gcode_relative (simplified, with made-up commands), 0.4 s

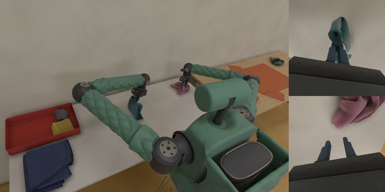R 781 -495 926, 0 0 -100, 9 -100 0, 35. L 716 52 985, 1 28 -96, -6 -96 -28, 8. Base. Camera -257 600 1990, 64 -41 -65, -48 -88 9

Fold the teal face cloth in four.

T2 G91 G1 X0.0 Y0.0 Z0.0 A0.0 B0.0 C0.0 S4.4
